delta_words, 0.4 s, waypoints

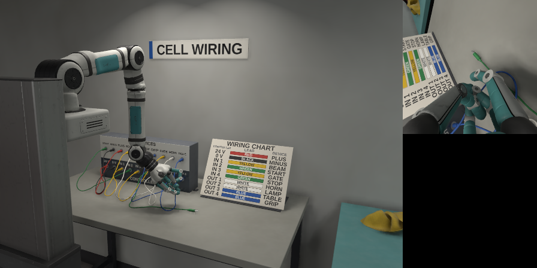R -102 553 1419, 71 71 0, -57 57 59, 21, tips 0 28 98, 14 -5 146, -7 -11 122, -9 12 146, -26 -8 109. Base. Camera 643, 0 20 98, 100 -1 0

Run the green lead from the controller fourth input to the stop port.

R right 4 down 40 near 6 cw 2 open 2t500499502i500500500m498498496r500500500l500500500 B500500500
